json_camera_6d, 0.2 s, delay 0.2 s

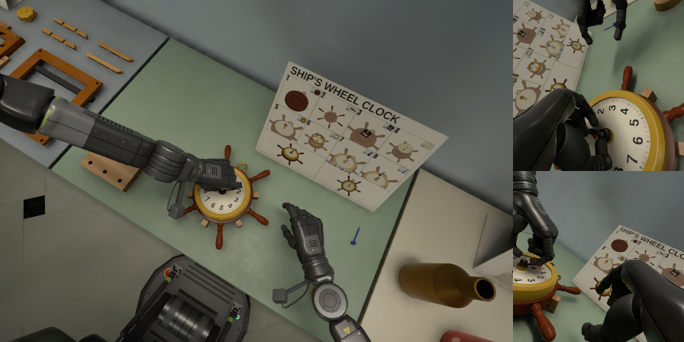R 75 122 678, -32 -24 91, 3 -97 -25, 30, tips 14 16 125, 15 77 125, 6 43 74, -10 40 66, -22 39 59. L -95 49 726, -6 31 95, -100 5 -8, 9, tips 18 -30 106, 18 -64 107, 7 -43 73, -10 -41 62, -22 -40 56. Base. Camera 788, 6 -32 -95
{"right": {"position": [0.075, 0.122, 0.678], "rotation": [-0.946, 0.055, -0.320, 0.027, -0.968, -0.248], "gripper": 0.030, "thumb": [0.014, 0.016, 0.125], "index": [0.015, 0.077, 0.125], "middle": [0.006, 0.043, 0.074], "ring": [-0.010, 0.040, 0.066], "little": [-0.022, 0.039, 0.059]}, "left": {"position": [-0.095, 0.049, 0.726], "rotation": [0.070, 0.951, -0.302, -0.996, 0.048, -0.080], "gripper": 0.009, "thumb": [0.018, -0.030, 0.106], "index": [0.018, -0.064, 0.107], "middle": [0.007, -0.043, 0.073], "ring": [-0.010, -0.041, 0.062], "little": [-0.022, -0.040, 0.056]}, "base": [0.000, 0.000, 0.000]}

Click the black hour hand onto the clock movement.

{"right": {"position": [0.075, 0.122, 0.678], "rotation": [-0.946, 0.055, -0.321, 0.028, -0.968, -0.248], "gripper": 0.029, "thumb": [0.015, 0.016, 0.125], "index": [0.015, 0.078, 0.125], "middle": [0.006, 0.044, 0.075], "ring": [-0.010, 0.040, 0.067], "little": [-0.021, 0.039, 0.059]}, "left": {"position": [-0.095, 0.050, 0.726], "rotation": [0.073, 0.946, -0.315, -0.996, 0.052, -0.074], "gripper": 0.005, "thumb": [0.018, -0.034, 0.106], "index": [0.018, -0.061, 0.107], "middle": [0.007, -0.043, 0.073], "ring": [-0.010, -0.040, 0.065], "little": [-0.021, -0.039, 0.060]}, "base": [0.000, 0.000, 0.000]}
